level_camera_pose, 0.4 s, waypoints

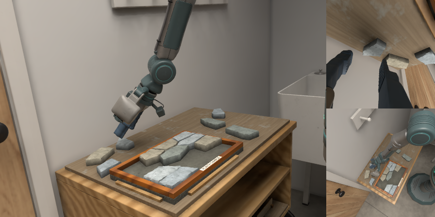R -168 324 915, -61 79 8, -25 -9 -97, 68. Base. Camera 397, -3 27 96, 100 9 0
R458581479439579508475491403068 B500500500

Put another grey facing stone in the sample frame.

R452589480439579508476491403068
